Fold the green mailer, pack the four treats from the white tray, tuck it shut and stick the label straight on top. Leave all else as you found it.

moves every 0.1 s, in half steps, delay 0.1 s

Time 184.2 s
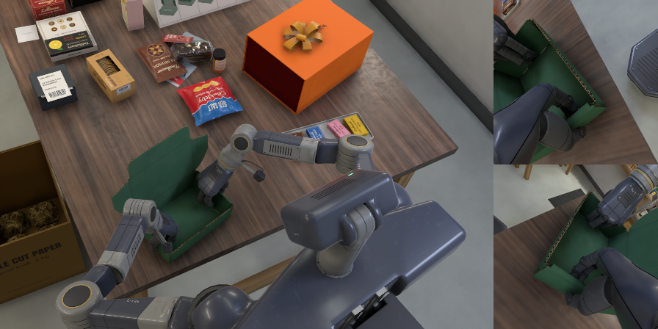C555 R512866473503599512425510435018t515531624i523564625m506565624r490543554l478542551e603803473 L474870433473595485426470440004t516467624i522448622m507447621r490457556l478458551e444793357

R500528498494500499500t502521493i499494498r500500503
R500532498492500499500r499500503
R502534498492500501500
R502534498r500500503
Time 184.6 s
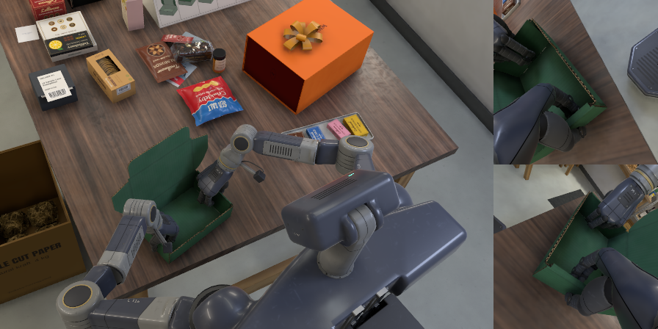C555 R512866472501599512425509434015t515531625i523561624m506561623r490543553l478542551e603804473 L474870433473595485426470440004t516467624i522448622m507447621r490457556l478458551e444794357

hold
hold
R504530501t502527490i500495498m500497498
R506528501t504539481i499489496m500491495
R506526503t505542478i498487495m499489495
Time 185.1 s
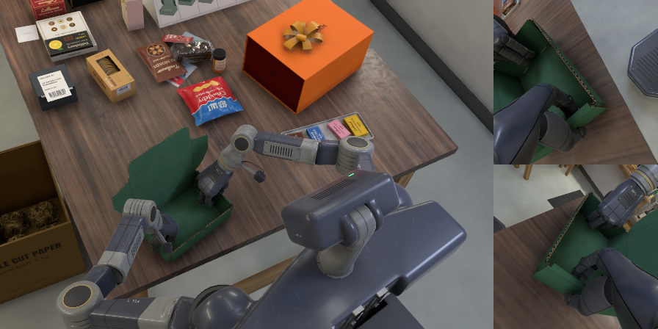C555 R512866472501599512426509434014t515531625i523559623m506560622r490543553l478542551e603804473 L474870433473595485426470440004t516467624i522448622m507447621r490457556l478458551e444794357

R508524503492502497500t505542478
R508524503495504495500r499500502
R506524503499504492500
R506524503500504490500
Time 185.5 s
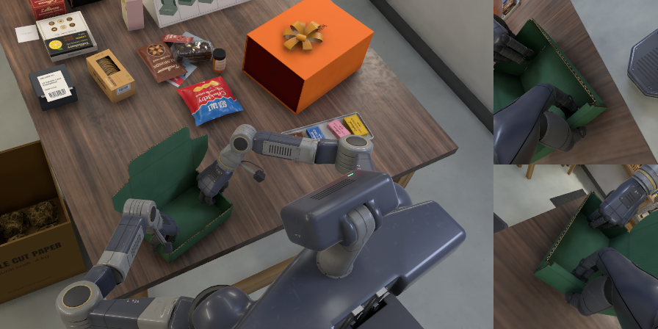C555 R512866473504599514426513434006t515533624i521554622m505554620r490543554l478542551e601803474 L474870433473595485426470440004t516467624i522448622m507447621r490457556l478458551e444794357

R504524503500504490500e485494504
R504524503502504490500
R504524501502504490500
hold
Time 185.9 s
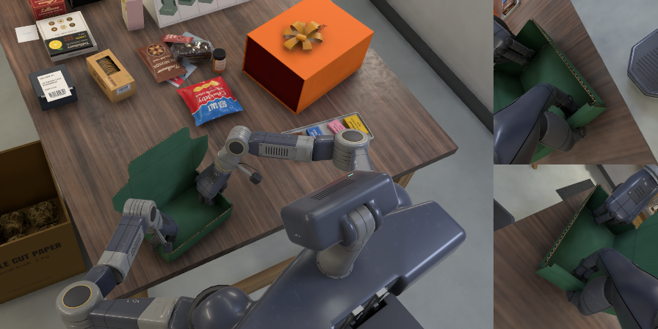C555 R512867473511597521427522435004t515536623i521554621m505555620r490543553l478542551e598799475 L474870433473595485426470440004t516467624i522448622m507447621r490457556l478458551e444794357

hold
hold
R504528501492502499500
R504534501490502500500
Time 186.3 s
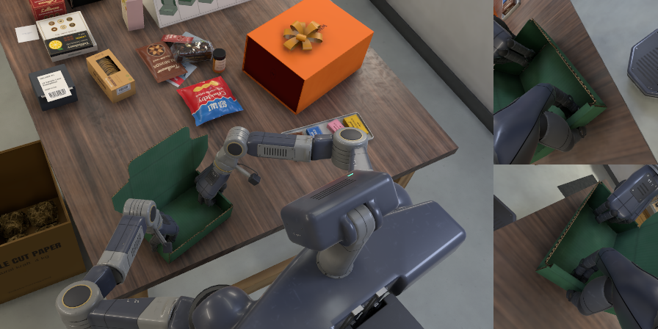C555 R512867473512597521427523436004t515536623i521554621m505555620r490543553l478542551e598799475 L474870433473595485426470440004t516467624i522448622m507447621r490457556l478458551e444794357

R504538501490502500500
R504540501
R504542501
hold
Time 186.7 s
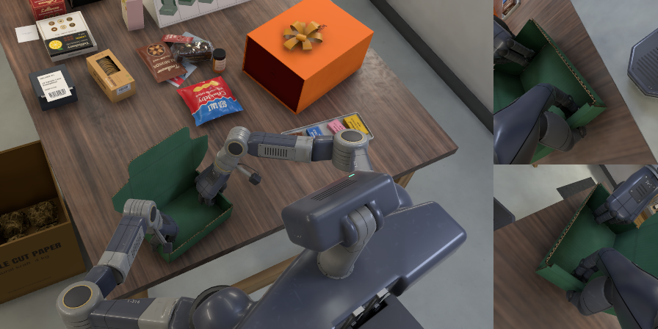C555 R512867473511597520427521435004t515535623i521553621m505554620r490543553l478542551e598800475 L474870433473595485426470440004t516467624i522448622m507447622r490457556l478458551e444794358

hold
hold
Rt504532484i500497499m501499500
Rt504528488i501500500m501501501
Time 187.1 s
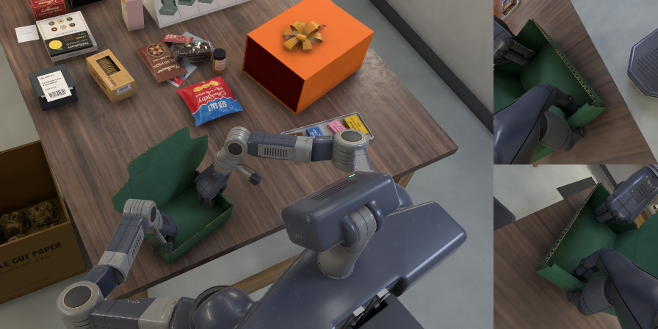C555 R512867473511597520427522435004t515535623i521553621m505554619r490543553l478542551e598800475 L474870433473595485426470440004t516467624i522448622m507447621r490457556l478458551e444794358

Rt503525490i501502501m500503502
Rt503522492i500502501m500504502
Rt502521492i500503501
R506534501t502520493m500503501
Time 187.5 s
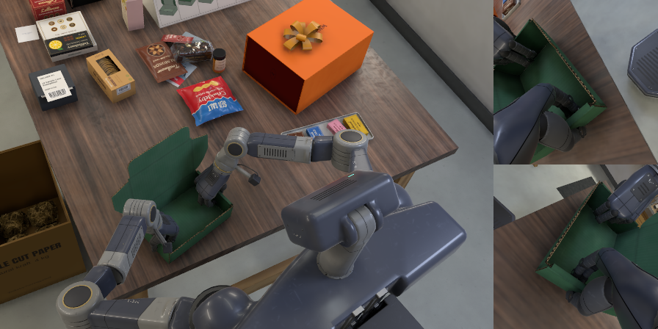C555 R512868473511597521427522435008t515534624i522556622m506557621r490543552l478542551e598800475 L474870433473595485426470440004t516467624i522448622m507447621r490457556l478458551e444794357

Rt502519494i500502501
Rt502518494
R499502504500500500500i500501500m500501500 L499502504500500500500
hold
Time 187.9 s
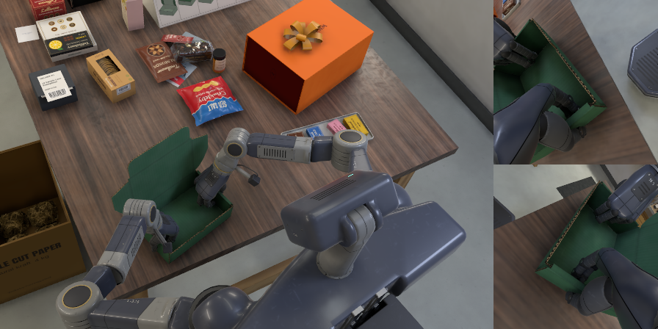C555 R512868473511597522428523435009t515535624i522558623m506560622r490543553l478542551e598800475 L474870433474596486426471440004t516466624i522447622m507447622r490457556l478458551e444794357

Rt502519494i500499500m500498500l500500499
Rt501518494m500498500
hold
hold
R505518493490502500500
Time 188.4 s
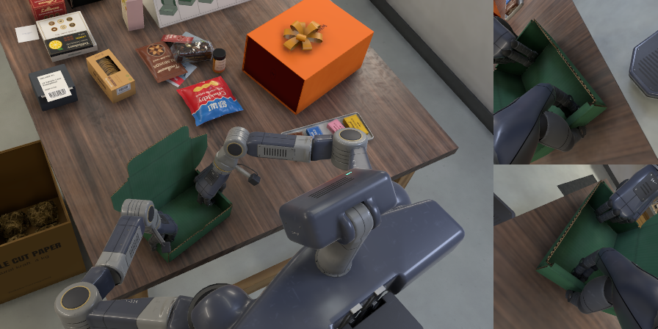C555 R512867474511597523427523435007t516535624i522558623m506558622r490543553l477542551e599800475 L474870434474596486426471439004t516466624i523447622m507447622r490457556l478458551e444794356

R509532491484504499500t501517494
R512538490484504499500
Rm500501500
R513536494
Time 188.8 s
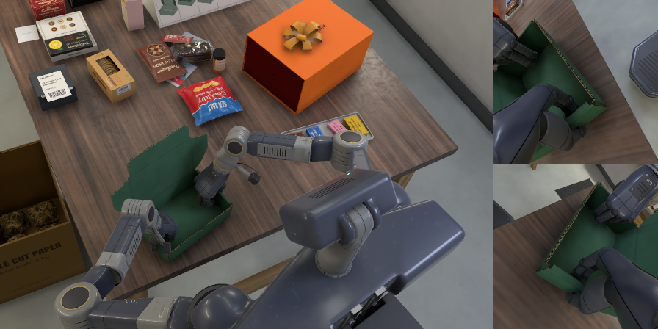C555 R511868473510598518426519435010t514532625i522557623m506558622r489543552l477542550e599801474 L474870433474596486426471439004t516466624i523447622m507447622r490457556l478458551e444794357

R502500502500500500500l501500501 L502500502500500500500
hold
hold
R503506496
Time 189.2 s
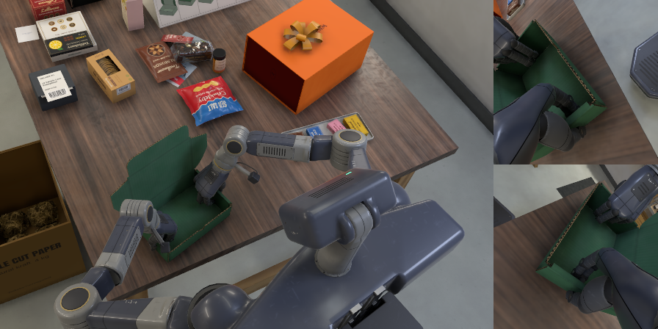C555 R511867474510597520427521435008t515535624i522557623m506559622r490543554l478542551e599801475 L473870434475596486426472439004t516466624i523447622m507447622r490457556l478458551e444794356

hold
R505514495494502501500
R510530489490502500500
R512538488488504498500
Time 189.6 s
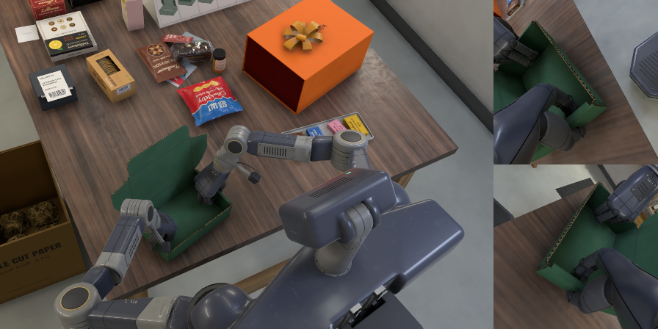C555 R511867474509598519427520435009t515534625i522557623m506559622r490543553l478542551e599802474 L473870434475596486426472439004t516466624i523447623m507447622r490457556l478458551e444794356

R514538488
R502500502500500500500 L502500502500500500500
hold
hold
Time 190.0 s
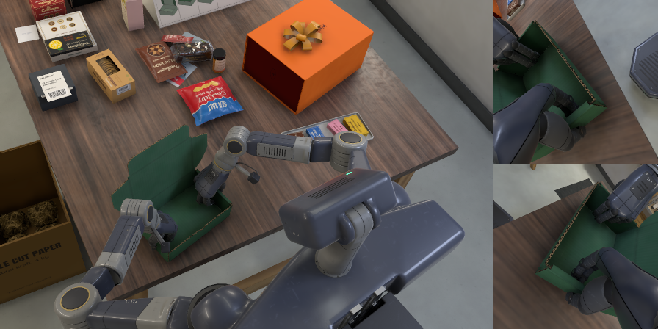C555 R512867474511598519427521435009t514534624i522557623m506559622r489543553l478542551e599801474 L473870434475596486426472439004t516466624i523447623m507447622r490457556l478458551e444794356

hold
L504500499
R503508494
R508524489492502501500
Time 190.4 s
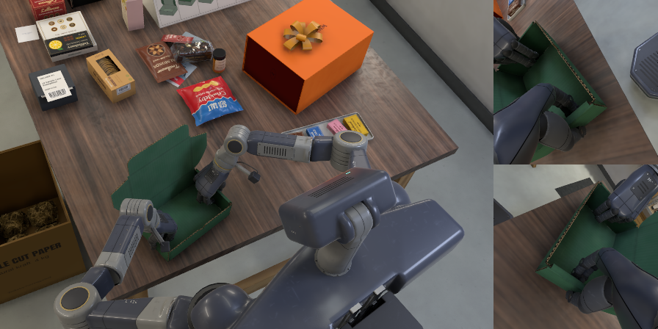C555 R511867474510598520427520435008t515535624i522557623m506559622r490543554l478542551e599802474 L473870434475596487426472439004t516466624i523447623m507447622r490457556l478458551e444794356

R512538486490502498500
R514538486
hold
R501500504500500502500 L502500502
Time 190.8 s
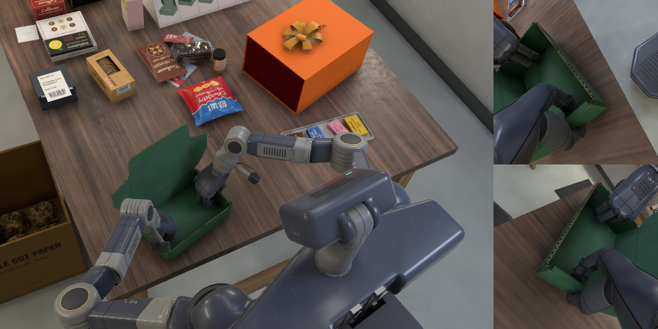C555 R511868473510598518427519435011t513532625i522557623m506559622r489543552l478542551e599803474 L473869434475596487426472439004t516466624i523447623m507447622r490457556l478458551e444794356

R501498504
hold
hold
L502500498
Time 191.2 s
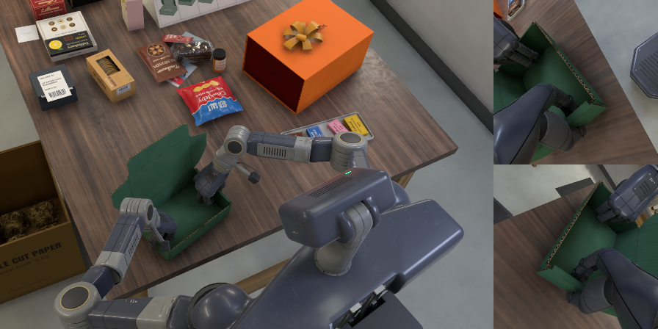C555 R511868475509597520427520435009t514534625i522557623m506559622r490543554l478542551e599802474 L473869434475596486426472439004t516466624i523447623m507447622r490457556l478458551e444794356

hold
R505514493492502499500
R512528488488504496500
R516534486488504496500
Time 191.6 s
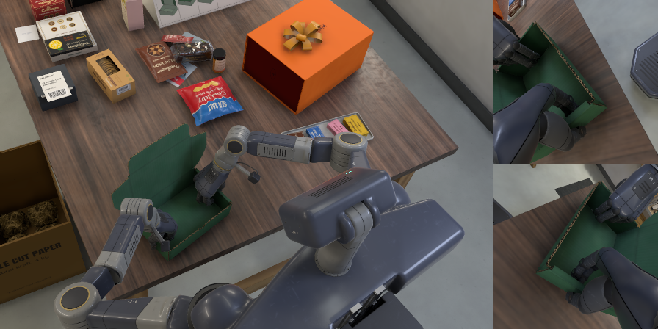C555 R511868474509598518426519435010t513533625i522557623m506559622r489543553l478542551e599803474 L473869434475596487426472439004t516466624i523447623m507447622r490457556l478458551e444794356

R516534488
hold
Lt505461479m498513492
hold
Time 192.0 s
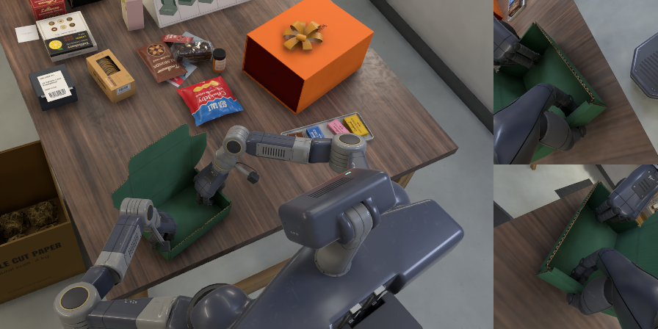C555 R511868474510598518426520435011t512532625i522557623m506559622r489543552l478542551e598803474 L473869434475596487426472439004t516466624i523447623m506447622r490457556l478458551e444794356

hold
hold
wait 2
Lt504461479i497514493
hold
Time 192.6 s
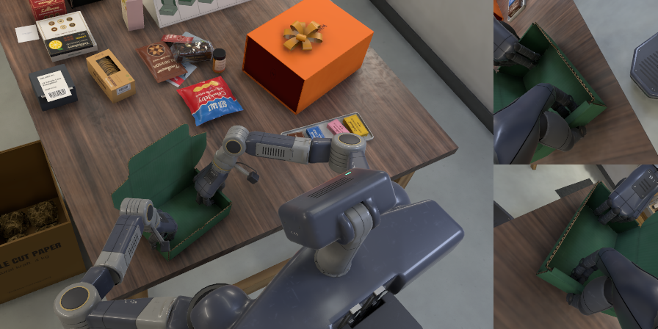C555 R511868474511598518427520435011t512532625i522557623m506559622r489543552l478542551e598803474 L473869434475596487426472439004t516466624i521447623m503448621r490457556l478458551e444794356

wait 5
Lt504461480
hold
hold
hold
Lt503461480
hold
hold
hold
Lt502461480m502513493
hold
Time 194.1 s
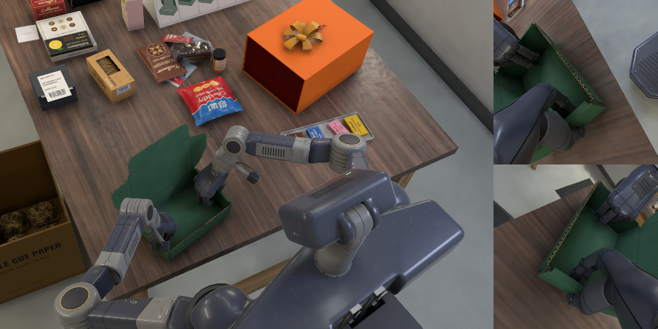C555 R511868474511598518427520435011t512532625i522557623m506559622r489543552l478542551e598803474 L474869434475596487425472440003t515466624i518447622m503448621r490457556l478458551e444794356

hold
Lt501461480m499512494
hold
hold
hold
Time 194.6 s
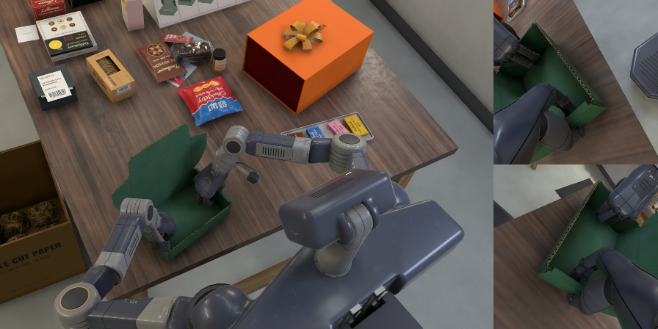C555 R511868474511598518427520435011t512532625i522557623m506559622r489543552l478542551e598803474 L474869434475596487426472439004t515466624i519448622m507447622r490457556l478458551e444794356

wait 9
Lm498513493
hold
hold
Li502514493m503513491
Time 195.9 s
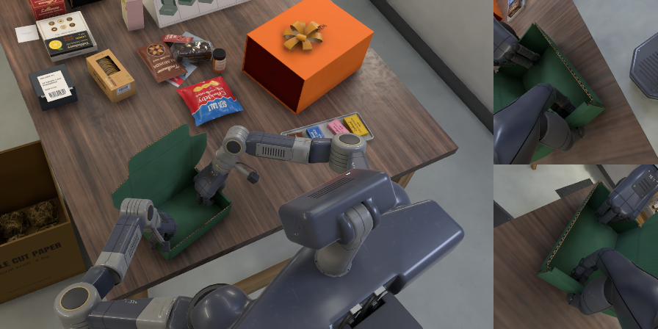C555 R511868474511598518427520435011t512532625i522557623m506559622r489543552l478542551e598803474 L474869434475596486426472439004t513466624i518447622m501448622r490457556l478458551e444794356

hold
hold
hold
Lt501461480m499513493
hold
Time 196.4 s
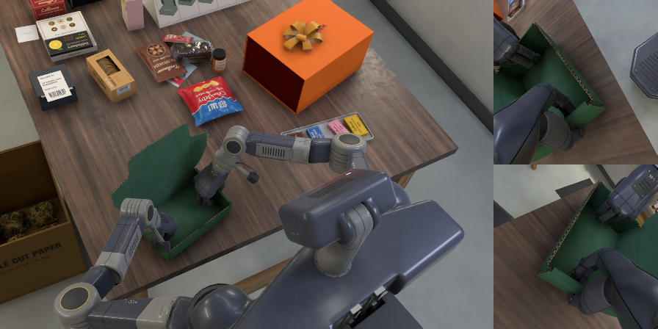C555 R511868474511598518427520435011t512532625i522557623m506559622r489543552l478542551e598803474 L474869434475596487426472439004t514466624i518448622m506447622r490457556l478458551e444794356

hold
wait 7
Li501513494m498514492
hold
hold
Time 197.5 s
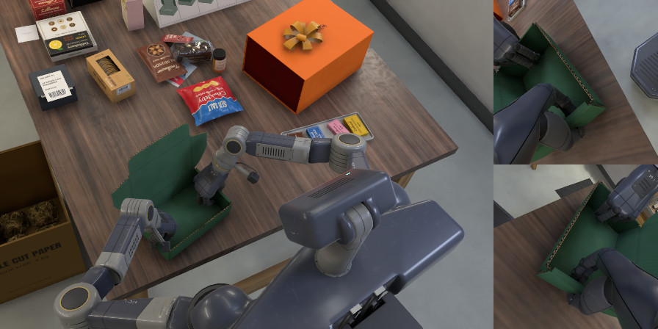C555 R511868474511598518427520435011t512532625i522557623m506559622r489543552l478542551e598803474 L474869434475596487426472439004t513466624i519447622m506447622r490457556l478458551e444794356

hold
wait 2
R516530490
R511518494494500499500t506531487i500495498m500495498r501500505 L498504500
R507508497494500497500t508543478i499488495m500489495
